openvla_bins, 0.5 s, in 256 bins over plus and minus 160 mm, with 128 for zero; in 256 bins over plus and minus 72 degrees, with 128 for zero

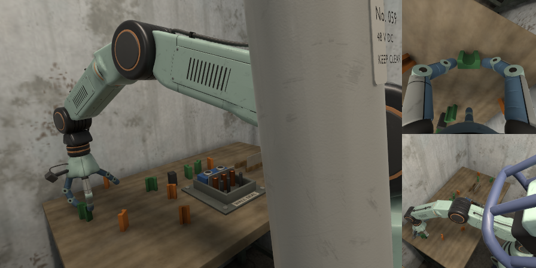R -337 202 728, 7 97 23, -52 -16 84, 104, tips 0 -34 147, 30 17 147, -96 56 128. Base. Camera 397, -6 -97 -24

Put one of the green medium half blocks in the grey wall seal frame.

128 128 128 128 128 128 149 128 129 127 124 124 127 128 128 128 128 128 128
